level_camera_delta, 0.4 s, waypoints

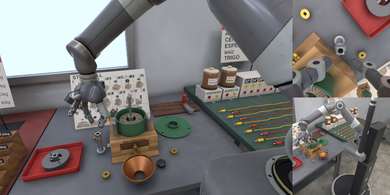R -215 363 539, -4 100 2, -85 -4 53, 31, tips 0 -28 175, 30 119 162, 0 26 178, -30 125 157. Base. Camera 533, -1 44 90, 100 3 0

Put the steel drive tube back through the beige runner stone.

R497555499501501501499t500501501i500506494m500499500r500500500 B500500500
